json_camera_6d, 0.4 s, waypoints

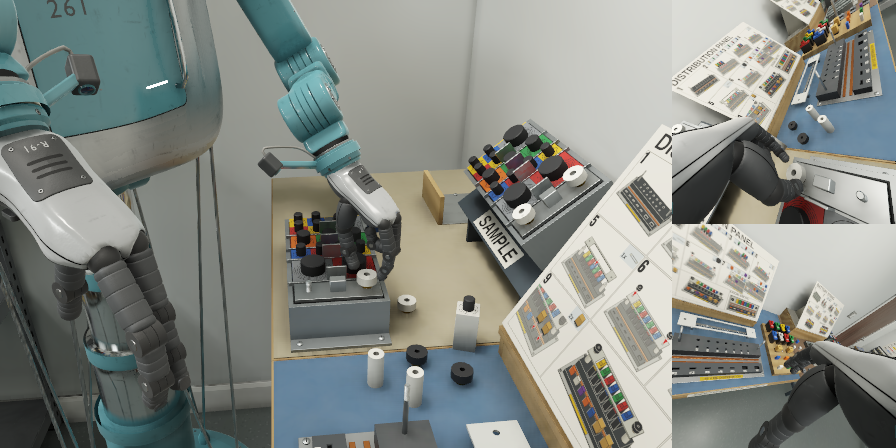R -145 75 379, 1 89 46, 77 29 -57, 96, tips 15 -12 123, 21 106 124, 4 106 125. L 43 56 784, 0 89 45, -81 -26 52, 17, tips 15 -24 124, 15 -69 126, 6 -44 71. Base. Camera 512, -1 -89 -46
{"right": {"position": [-0.145, 0.075, 0.379], "rotation": [0.641, -0.360, 0.678, 0.767, 0.289, -0.572], "gripper": 0.096, "thumb": [0.015, -0.012, 0.123], "index": [0.021, 0.106, 0.124], "middle": [0.004, 0.106, 0.125]}, "left": {"position": [0.043, 0.056, 0.784], "rotation": [-0.584, 0.369, -0.723, -0.811, -0.261, 0.523], "gripper": 0.017, "thumb": [0.015, -0.024, 0.124], "index": [0.015, -0.069, 0.126], "middle": [0.006, -0.044, 0.071]}, "base": [0.000, 0.000, 0.000]}

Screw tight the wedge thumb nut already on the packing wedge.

{"right": {"position": [-0.145, 0.075, 0.379], "rotation": [0.641, -0.360, 0.678, 0.767, 0.289, -0.572], "gripper": 0.096, "thumb": [0.015, -0.012, 0.123], "index": [0.021, 0.106, 0.124], "middle": [0.004, 0.106, 0.125]}, "left": {"position": [0.044, 0.057, 0.786], "rotation": [0.187, 0.453, -0.872, -0.982, 0.097, -0.161], "gripper": 0.017, "thumb": [0.015, -0.024, 0.124], "index": [0.015, -0.068, 0.125], "middle": [0.006, -0.044, 0.073]}, "base": [0.000, 0.000, 0.000]}
